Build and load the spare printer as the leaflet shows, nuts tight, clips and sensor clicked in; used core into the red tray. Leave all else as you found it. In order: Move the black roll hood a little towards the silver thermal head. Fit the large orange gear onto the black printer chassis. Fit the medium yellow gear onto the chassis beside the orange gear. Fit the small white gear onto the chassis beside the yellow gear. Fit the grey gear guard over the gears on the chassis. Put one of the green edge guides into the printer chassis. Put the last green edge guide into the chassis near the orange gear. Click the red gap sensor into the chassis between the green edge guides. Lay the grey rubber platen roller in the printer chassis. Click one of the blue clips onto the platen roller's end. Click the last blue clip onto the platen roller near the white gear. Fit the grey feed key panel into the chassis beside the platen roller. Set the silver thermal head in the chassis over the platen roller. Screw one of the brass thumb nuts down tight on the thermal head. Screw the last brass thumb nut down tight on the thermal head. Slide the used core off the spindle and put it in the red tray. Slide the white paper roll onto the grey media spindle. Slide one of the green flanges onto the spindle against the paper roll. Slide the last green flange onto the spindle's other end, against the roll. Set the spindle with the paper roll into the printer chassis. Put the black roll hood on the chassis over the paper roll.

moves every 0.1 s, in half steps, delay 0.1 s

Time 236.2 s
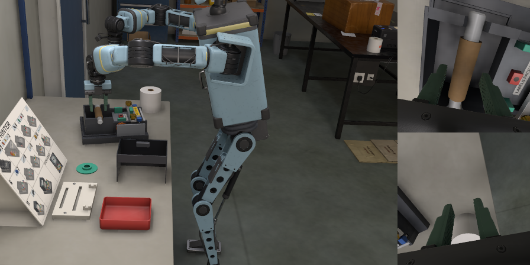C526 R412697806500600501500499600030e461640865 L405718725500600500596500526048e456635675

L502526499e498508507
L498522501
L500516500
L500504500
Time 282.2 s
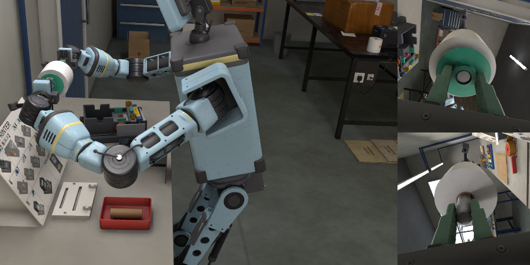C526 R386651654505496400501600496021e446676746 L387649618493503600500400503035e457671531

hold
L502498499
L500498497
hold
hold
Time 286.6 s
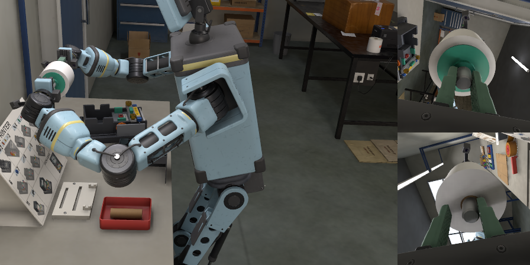C526 R386650653505496400500600496046e446676746 L387650622493505600499400505020e455671533

R501502502
R501500504
R501500526
R499504548
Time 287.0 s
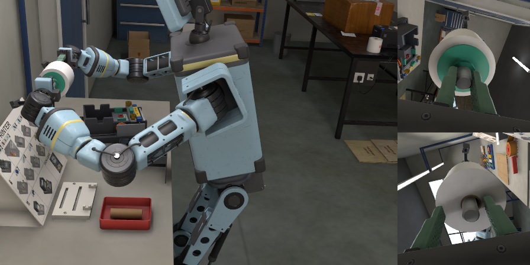C526 R386650654505496400501600496058e446676746 L387650622493505600500400505020e455671533

R495510562504500502500
R492518562508500506500
R484546546523502517500
R477576525536502527500
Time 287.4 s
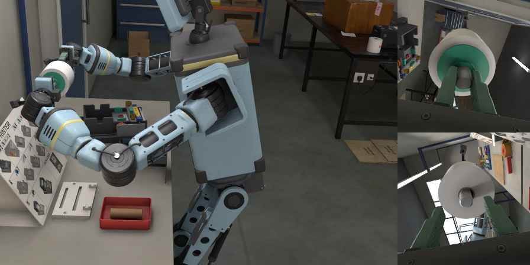C526 R385652666505499400499600499058e449676751 L387650622493505600500400505020e455671533

R473588512544500533500
R474594506547498534500
R473592505549494532500
R471594506549492532500
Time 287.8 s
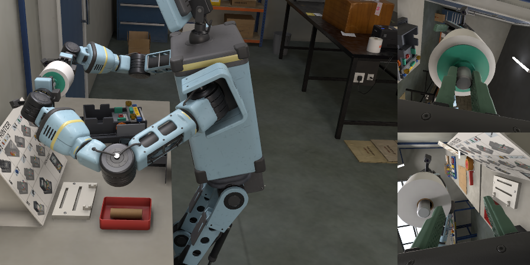C526 R378673670501534406473591533058e446671751 L387650622493505600500400505020e455671533

R472590508547492531500e483480486
R472590508547490531500e481480484
R471590512549488529500
R472592511549486527500
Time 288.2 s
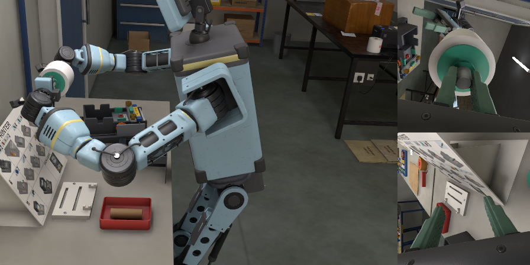C526 R372693671496565424451565558058e442668747 L387650622493505600500400505020e455671533

R472588511549484527500
R471586512549482524500
R472584513549480521500
R472584513551480520500
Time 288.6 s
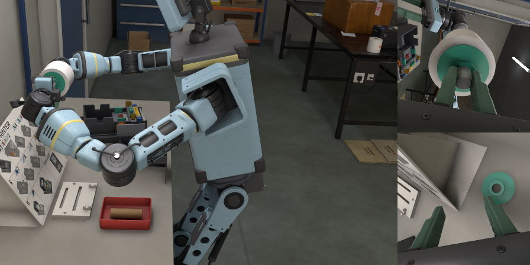C526 R366710674491584447435535568058e439667741 L387650622493505600500400505020e455671533

R473576512547482518500
R478564511539484514500
R488536508523490509500
R497510503
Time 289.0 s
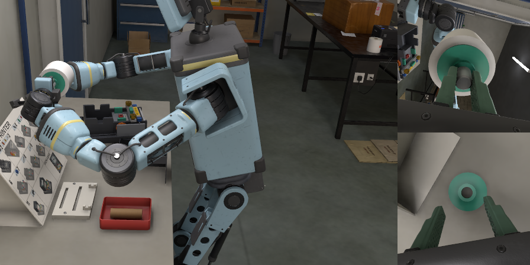C526 R361727676485596476423504564058e434667730 L387650622493505600500400505020e455671533

L503494500
hold
hold
hold
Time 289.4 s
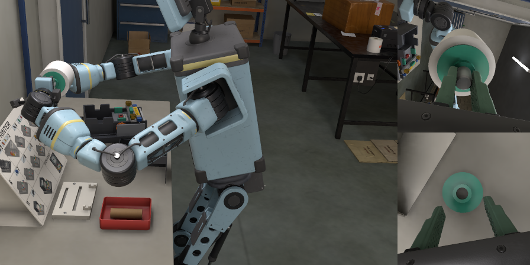C526 R360728677484597480422500563058e434667729 L387650622493505600500400505020e455671533

R502502499
hold
R502502499
Re496492498
hold
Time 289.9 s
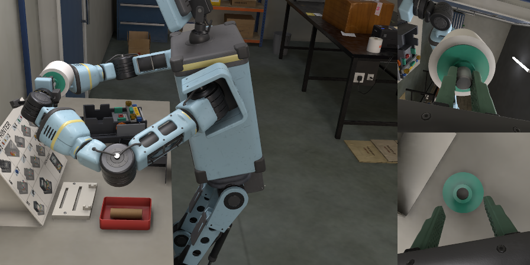C526 R360729676484597480422500563058e434667729 L387650622493505600500400505020e455671533

hold
R499522496502500499496
R495542491
R494548487
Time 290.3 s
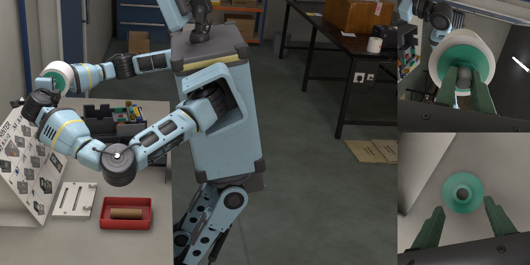C526 R360732676485597480422500563054e434668725 L387650622493505600500400505020e456671533

R494542490
R496534493
R496526495
R497514497
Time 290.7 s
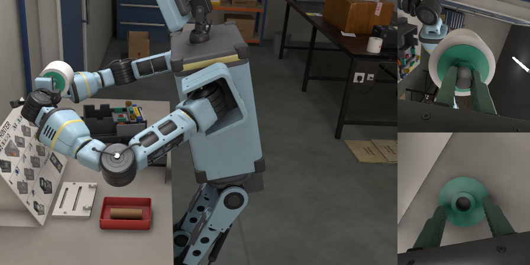C526 R359740674485597480422501563054e434671721 L387650622493505600500400505020e456671533

hold
hold
hold
R502500499500500500460
R502500499500500500460
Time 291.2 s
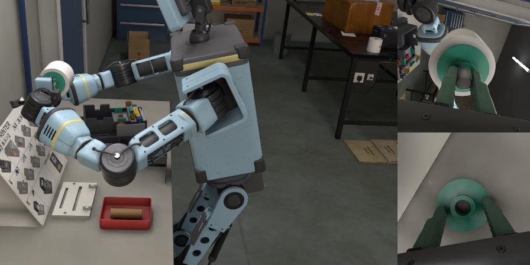C526 R358742674484597480422500563054e434671719 L387650622493505600500400505020e456671533

R502500499500500500460
R500498500500500500462
hold
hold
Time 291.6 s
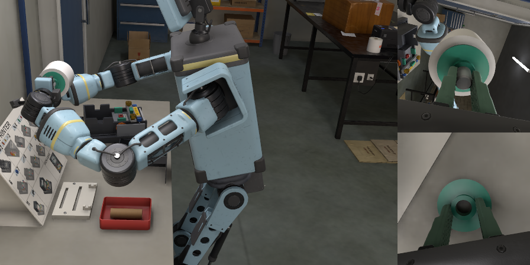C526 R358742673484597480422500563035e434672719 L387650622493505600500400505020e456671533

R503480500498502501500 L500498500508502501500
R504446499494504500500 L502502499514504501500
R510418499480512498500 L502502499517504501500
R521408497463522497500e517486585 L500500500
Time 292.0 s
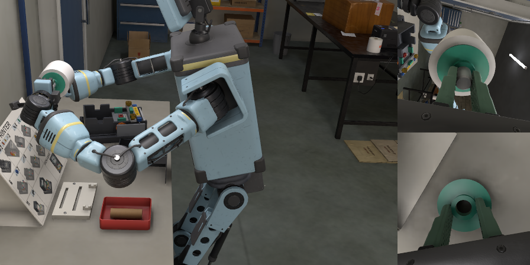C526 R359732673483595475425505566035e434669726 L387651622495499600500400499020e456674535

R531410500451530495500
R534414497444532490500
R534420497443530486500
R534422497442528484500
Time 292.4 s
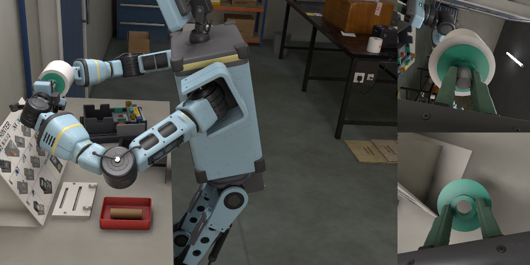C526 R365715673480583448440532574035e440669741 L387651622495499600500400499020e456674535

R533420498442526481500
R534420500442524478500
R534418500442522476500e543518545
R535420501441518474500e542518537
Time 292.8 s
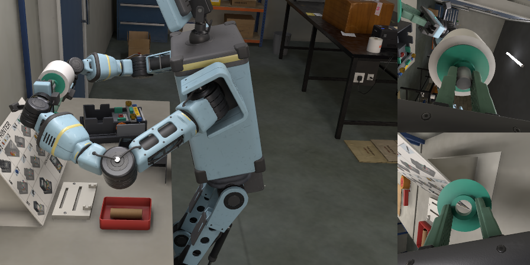C526 R374696672478555419465573559035e452675756 L387651622495499600500400499020e456674535

R535418501440514472500e540522529
R534416503441510471500
R536420499443508470500
R535420491443504470500
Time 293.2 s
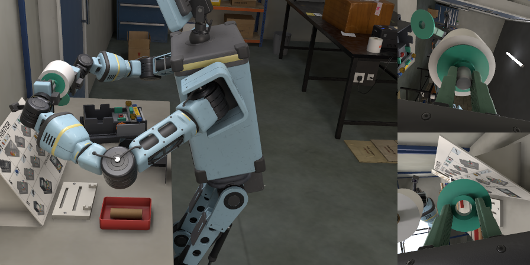C526 R381678673478521405488596524035e460680761 L387651622495499600500400499020e456674535

R529434475454502476500
R519458458471500485500
R511482457486500493500
R503496476
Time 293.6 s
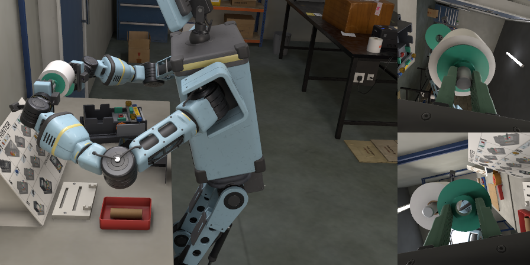C526 R385668667478501402500600501035e462684759 L387651622495499600500400499020e456674535

hold
R501498502
hold
R503488500
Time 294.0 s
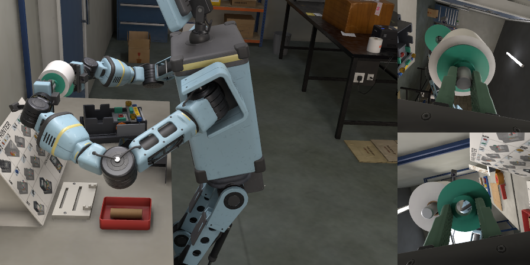C526 R385668665478500402500600500035e461685758 L387651622495499600500400499020e456674535

R503466500
R503448500500498500500
R503444500e483466511
R502448499
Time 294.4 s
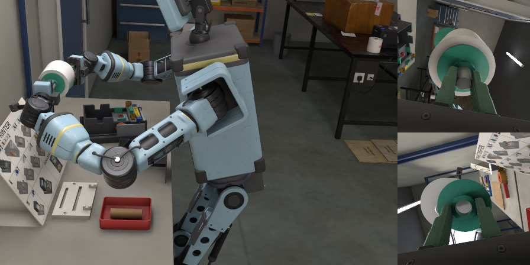C526 R386660665479500402500600500035e460682759 L387651622495499600500400499020e456674535

R503452495501500502500
R505464490
R504482486
R501496483
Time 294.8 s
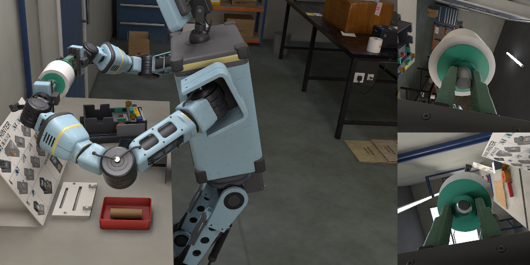C526 R386651664479501402500600501035e457676760 L387651622495499600500400499020e456674535

R501500483
R501500486
R502500487
R502500490
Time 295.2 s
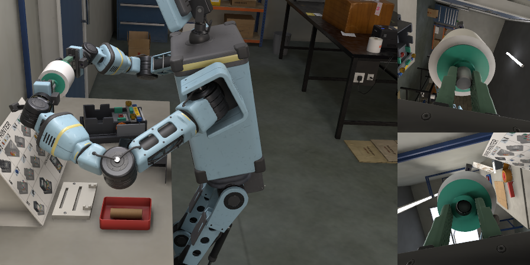C526 R386651660479500402500600501035e455676759 L387651622495499600500400499020e456674535

hold
R502498499
hold
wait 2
R502500480
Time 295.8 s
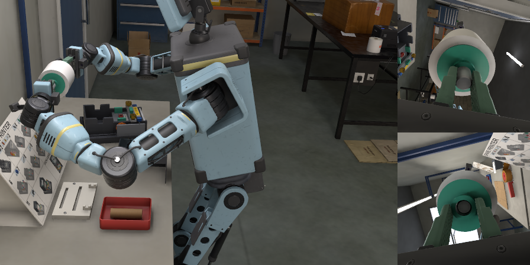C526 R387651659479501402500600501035e455676758 L387651622495499600500400499020e456674535

R503500463
R503500463
R502500477502500499500
R501500489
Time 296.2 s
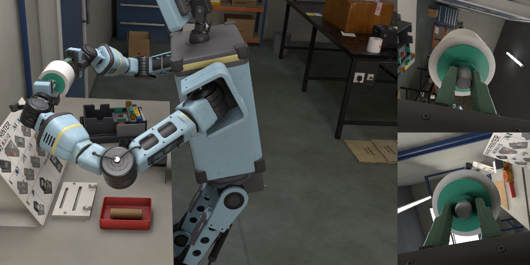C526 R387651654479500402500600500035e453676756 L387651622495499600500400499020e456674535

hold
hold
R503500497500500500540
R503500497500500500540
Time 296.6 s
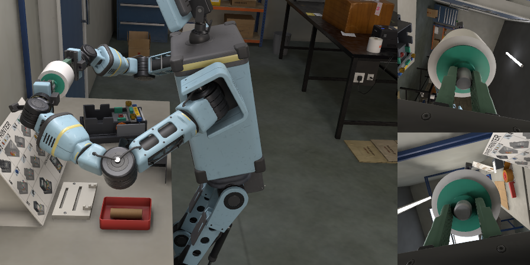C526 R387651652479501402500600501038e452676755 L387651622495498600500400498020e456674535

R502500499500500500540
R502500499500500500540
R502500499500500500540
R500500500500500500529
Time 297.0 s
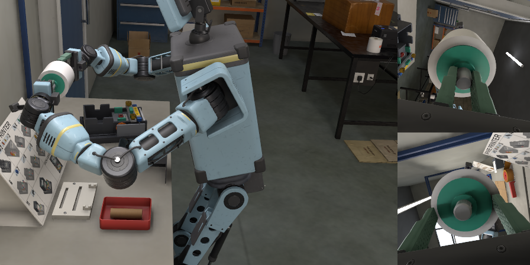C526 R387651652479500402500600500089e452676755 L387651622495499600500400499020e456674535

hold
hold
R501498504
R499498527
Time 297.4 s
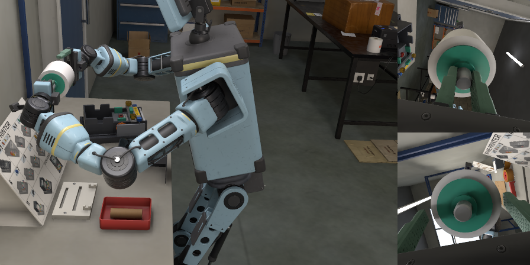C526 R387651652479500402500600500110e452676755 L387651622495499600500400499020e456674535

R499496551503500500500
R497488558516498500500
R497472549530498498500
R496460527544496496500e473402521
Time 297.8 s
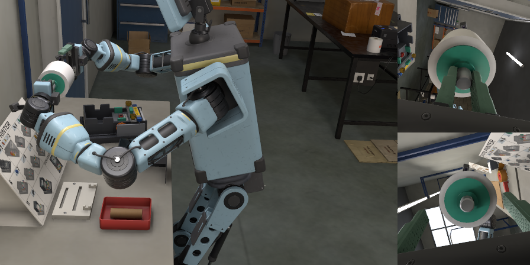C526 R386649662480508402500600508110e454674759 L387651622495499600500400499020e456674535

R498454507553494497500e458390497
R497452497556494497500e452394475
R499454496554494496500e452398459
R499464490556494495500e452402446
